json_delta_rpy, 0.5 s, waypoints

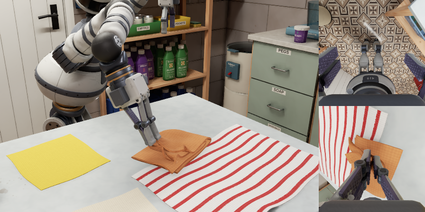R 394 -637 62, 45 -16 -88, -84 26 -48, 4. L 343 -8 196, 0 0 -100, 0 -100 0, 120. Camera 543 -1384 451, -15 91 -38, 99 16 -1

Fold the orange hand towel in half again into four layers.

{"right": {"position": {"x": 7.9, "y": 9.3, "z": 20.4}, "rotation": {"roll": -6.7, "pitch": 17.2, "yaw": -3.7}, "grip": 0.00}, "left": {"position": {"x": 0.4, "y": 0.3, "z": -0.2}}}
